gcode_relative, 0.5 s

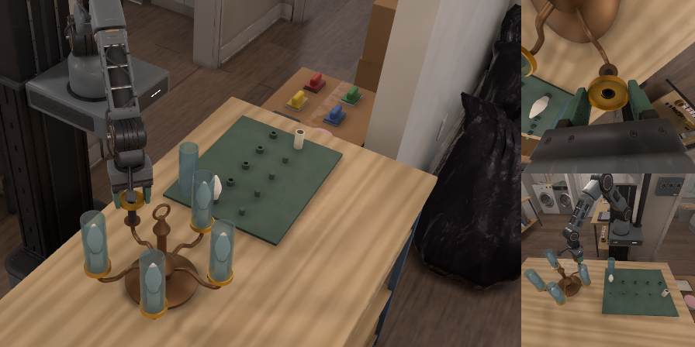R 425 -308 159, 1 0 -100, -65 -76 0, 60. Base. Camera 1191 -1239 1259, -33 69 -64, 87 49 9

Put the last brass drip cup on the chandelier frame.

G91 G1 X0.0 Y-0.1 Z-5.0 A0.0 B0.0 C0.0 S53.0
